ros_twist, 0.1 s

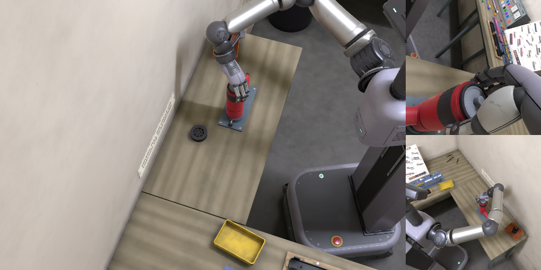R 463 -183 168, 0 1 -100, -42 91 0, 66, tips 12 0 105, 18 79 105, 3 79 106, -11 79 102. Camera 627 664 1480, -3 -47 -88, -99 11 -3

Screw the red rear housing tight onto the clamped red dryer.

twist: {linear: {x: -0.005, y: 0.000, z: -0.003}, angular: {x: -0.01, y: 0.03, z: -0.03}}
gripper: {position: 0.064}
thumb: {thumb_x: 0.004, thumb_y: 0.011, thumb_z: 0.000}
index: {index_x: 0.000, index_y: -0.022, index_z: 0.001}
middle: {middle_x: 0.000, middle_y: -0.014, middle_z: 0.000}
ring: {ring_x: 0.000, ring_y: -0.016, ring_z: 0.000}
